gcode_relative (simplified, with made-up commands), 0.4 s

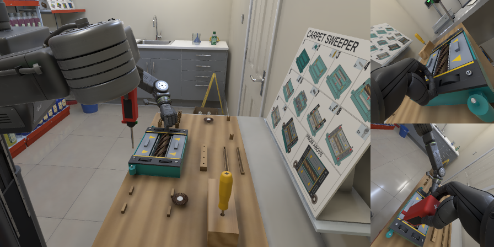R 349 37 300, 2 0 -100, 30 95 1, 35, tips 13 14 104, 20 61 105, 6 62 105, -9 36 47, -18 35 43. L 483 226 59, 6 -33 -94, -16 93 -34, 0, tips 14 -35 89, 17 -44 92, 6 -36 59, -9 -34 52, -18 -33 47. Base. Camera 396 -694 548, 16 88 -44, 99 -17 1

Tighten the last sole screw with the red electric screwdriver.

T1 G91 G1 X-0.8 Y-0.6 Z-14.8 A-0.1 B0.2 C-0.2 S20.4
T2 G91 G1 X0.2 Y0.3 Z-0.2 A0.0 B0.0 C0.0 S0.4
